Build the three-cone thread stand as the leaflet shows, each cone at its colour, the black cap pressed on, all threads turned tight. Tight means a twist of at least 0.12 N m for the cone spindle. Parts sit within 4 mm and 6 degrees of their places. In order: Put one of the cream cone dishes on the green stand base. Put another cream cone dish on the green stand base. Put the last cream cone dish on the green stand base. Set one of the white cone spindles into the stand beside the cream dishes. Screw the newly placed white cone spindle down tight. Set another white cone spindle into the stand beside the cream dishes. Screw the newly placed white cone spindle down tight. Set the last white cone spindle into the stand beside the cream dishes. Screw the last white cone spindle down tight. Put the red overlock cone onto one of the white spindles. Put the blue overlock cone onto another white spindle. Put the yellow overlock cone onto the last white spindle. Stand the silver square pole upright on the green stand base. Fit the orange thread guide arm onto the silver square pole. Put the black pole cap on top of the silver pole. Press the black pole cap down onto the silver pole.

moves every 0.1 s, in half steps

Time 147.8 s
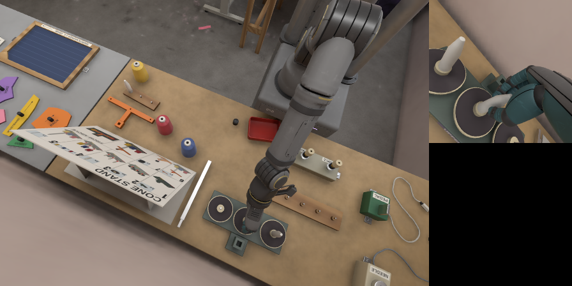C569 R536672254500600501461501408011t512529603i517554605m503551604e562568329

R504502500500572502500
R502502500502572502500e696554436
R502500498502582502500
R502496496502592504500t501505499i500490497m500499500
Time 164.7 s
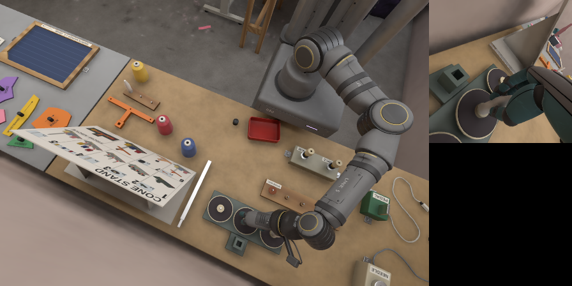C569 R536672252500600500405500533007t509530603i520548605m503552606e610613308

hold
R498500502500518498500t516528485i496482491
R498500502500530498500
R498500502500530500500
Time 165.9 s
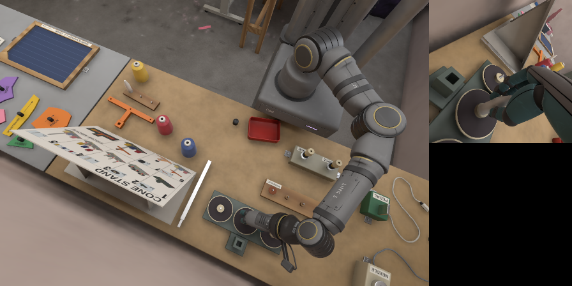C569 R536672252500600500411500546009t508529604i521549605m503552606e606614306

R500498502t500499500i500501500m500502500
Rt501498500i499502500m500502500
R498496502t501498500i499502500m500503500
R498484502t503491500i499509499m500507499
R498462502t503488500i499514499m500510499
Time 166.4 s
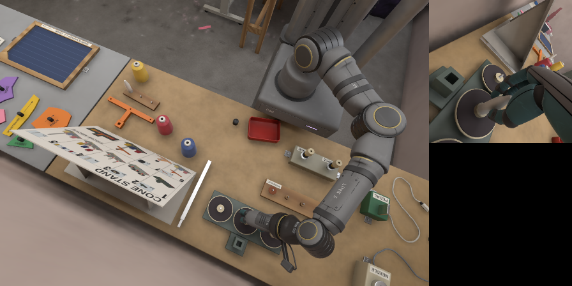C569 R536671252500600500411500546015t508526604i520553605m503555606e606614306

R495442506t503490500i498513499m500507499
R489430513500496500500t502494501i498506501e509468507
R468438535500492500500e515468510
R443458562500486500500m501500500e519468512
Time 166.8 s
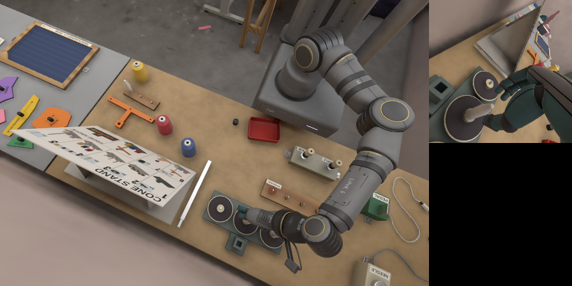C569 R535661254500600499411500545036t512515604i518565605m503563605e607609307

R420482586500482500500t501500500e519468514
R411494599500478500500i500499500e513470511
R406500605500478500500
R404502607500476500500
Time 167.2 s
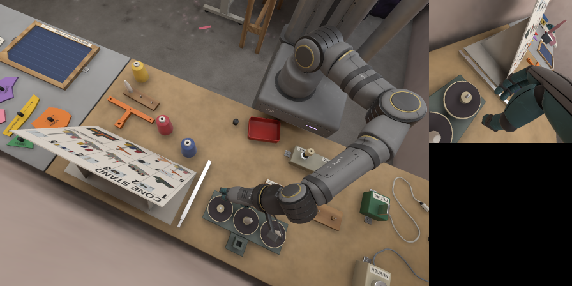C569 R522659269501600499406501535036t513515605i518564606m504563605e609604309

R404502608502476502500
R404502608502476502500
R404502608502478502500
R404502607500478500500
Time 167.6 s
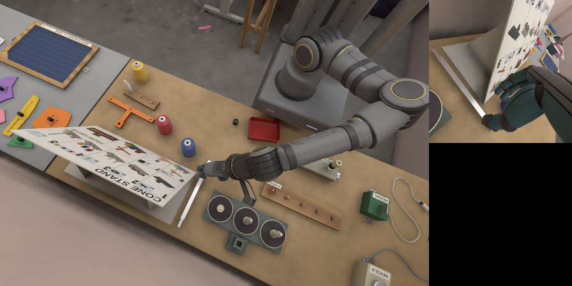C569 R506659286500600499402501522036t513515604i518564606m504563605e604594309

R404502607500478500500e414426511
R406502607500476500500
R406502607502476502500
R406502607502476502500
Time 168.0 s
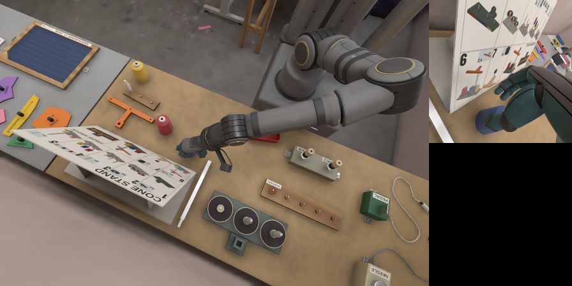C569 R491660303501600499400501509036t513515604i518564606m504563605e588581312

R404502607500476502500
R404500607500476500500
R404498607500476500500
R404496607500476502500
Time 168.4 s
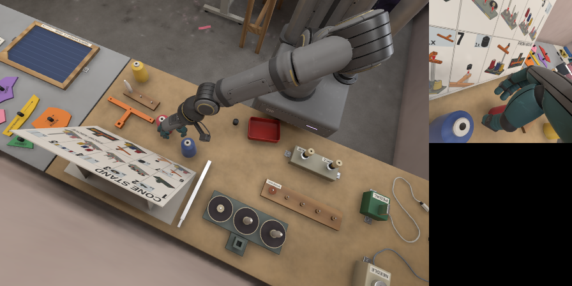C569 R476661320501600500400501496036t513515604i518564606m504563605e566569326

R402496606500478502500e388478605
R402496608500478504500e400498594
R404498608500476502500
R404500608500476502500
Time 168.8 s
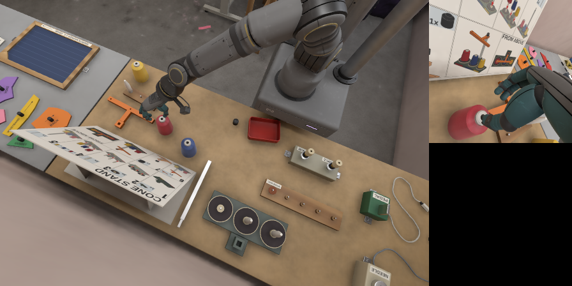C569 R461661337501600500401501483036t513515604i518564606m504563605e548567341

R404500608500476502500
R404500608500476502500
R406502609500478500500
R406502607500478500500
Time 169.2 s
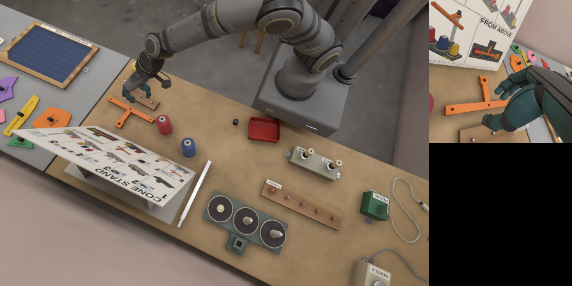C569 R445661354500600500405500470036t513515604i518564606m504563605e535574351

R406502607500478500500
R409502603500478502500
R424510589500480502500
R445522565500486502500
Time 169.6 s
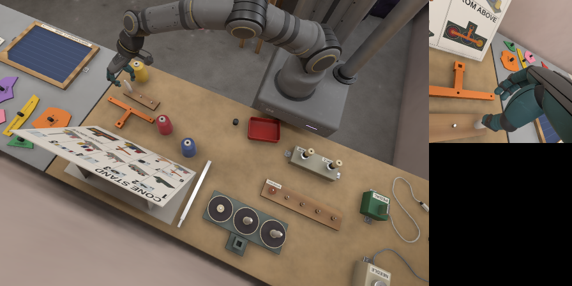C569 R430662371501600500409500459036t513515604i518564606m504563605e523588362

R468526537500490502500
R484520516
hold
hold
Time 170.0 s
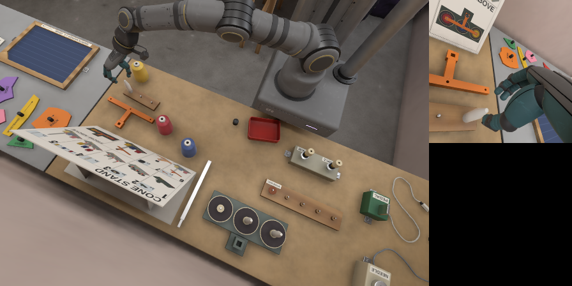C569 R426665376500600500411500455036t513515604i518564606m504563605e520596368

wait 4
R500498498
hold
hold
R504518498
R508538501
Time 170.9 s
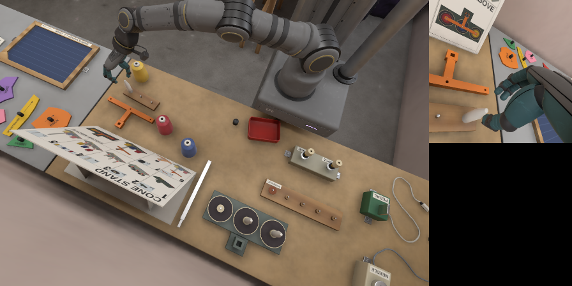C569 R426666376500600500411500455036t513515604i518564606m504563605e520596368

R510556501
R508560501
R504552500
R502540498
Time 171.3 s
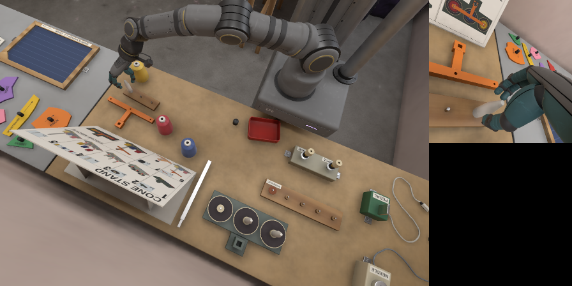C569 R428675376500600500411500455036t513515604i518564606m504563605e519599368

hold
hold
R500502498
hold
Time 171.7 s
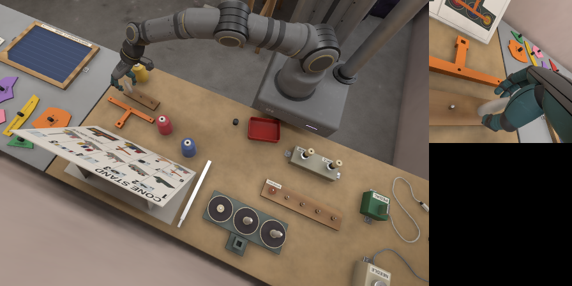C569 R428678376500600500411500455036t513515604i518564606m504563605e519601369

hold
R500500500
hold
hold
R500500500
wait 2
Rt500503500i500496500m500498500
Rt500508500i500490500m500492500
Rt500512500i500489500m500489501
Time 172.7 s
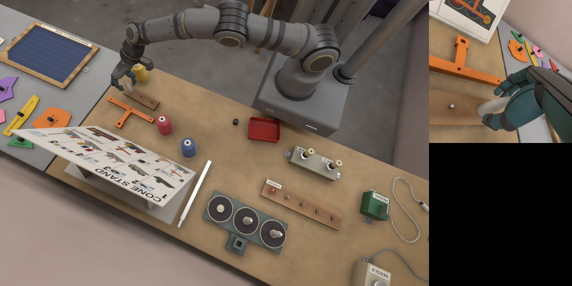C569 R427678376500600500411500455033t513516605i518562606m504562605e518601369

Rt501511498i499493498m500497499
Rt500501500i500497500m500499500
Rt500502500i500498500m500497500
Rt500507498i500493498m500495499
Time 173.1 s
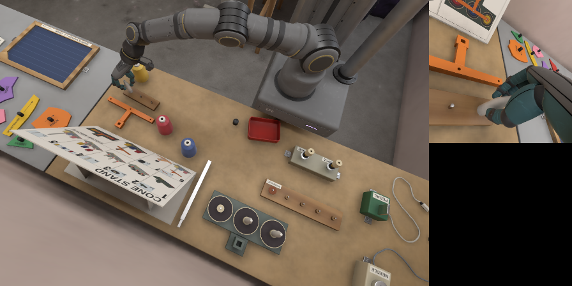C569 R427678376500600500411500455017t513525604i518553606m504556605e518601369

Rt502518494i499487496m500492498
Rt502518493i499487495m500494497
R500492498t502514495i499490496m500496498
R500484498t502514495i500489496m500496498
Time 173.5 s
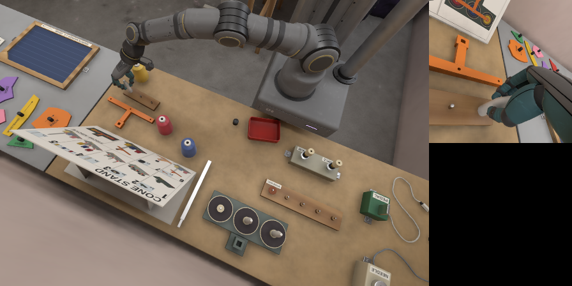C569 R427678376500600500411500455011t513528603i517551605m504552604e518601369

R500476498t502515495i500488496m500495499
R500472500t502514495i500489496m500496499e503490488
R500456498t502513496i499490497e505482486
R503440494t502511496i499492497e507470487
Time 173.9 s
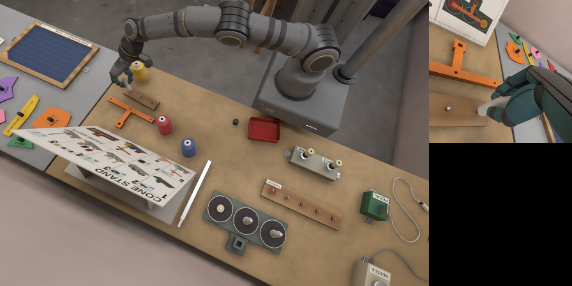C569 R427673376500600500411500455010t513528603i519550605m503552605e519599367

R514414481502494498500t501510497i499493498m500497499
R528398463502486498500t501508498
R549406435500474500500i499494498m500498499
R568428413500466500500t501508498
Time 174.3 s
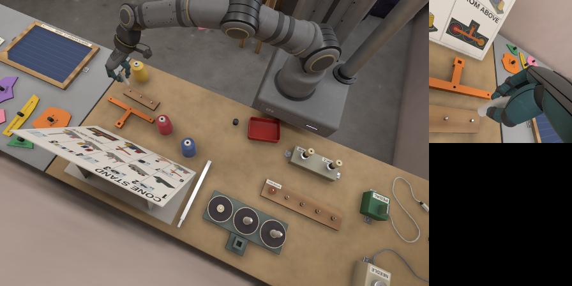C569 R431659371500600500414500449011t513527604i518550605m503552605e523589364

R581456396500458500500t501510497i499492497m500496499
R588478387500454498500i499492498
R591490383500454498500t501509497i499493498m501497499
R591496381500452498500t501508498
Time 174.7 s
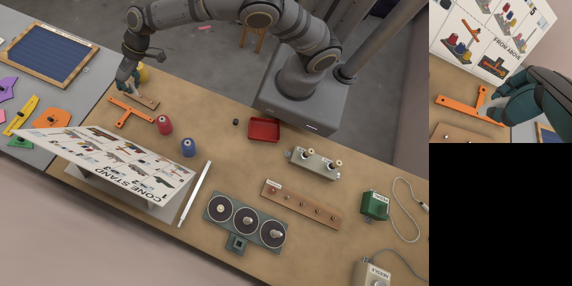C569 R442654357500600500426500433011t513527604i518550605m503551605e531576358

R593498381500452498500t501507498i500494498
R593498381500452498500t501506499i500495499m500498500
R593498381498452498500t501506499i500496499m500499500e541468470
R591498381498452498500t501505499
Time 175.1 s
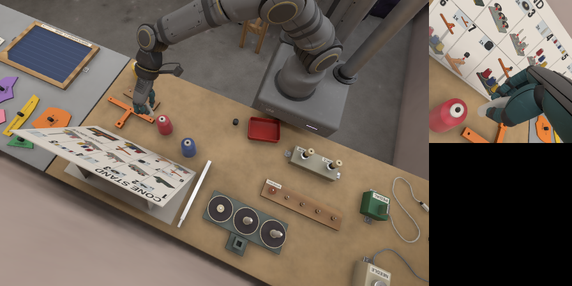C569 R457653338500600501446500416012t513526604i518550606m504551605e539570354

R591498383500454498500t500504499i500497499
R591496383500454500500t500503499
R591496383500454500500t500502499i500498499m500499499
R591496383500452500500
